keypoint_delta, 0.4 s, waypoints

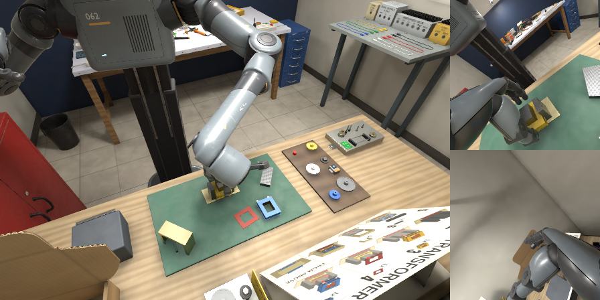R -437 225 371, 86 13 -50, -52 19 -83, 96, tips 17 -13 122, 29 106 123, 6 107 125, -18 107 121. L -30 575 432, -1 100 1, 40 2 -92, 64, tips 17 -6 124, 27 -87 125, 6 -87 124, -13 -40 66. Base. Camera 637, -2 71 70, 100 3 0

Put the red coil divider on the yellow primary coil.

R500500500 L507477493510499514490500482t500494500i500505500m500505500r500500500 B500500500
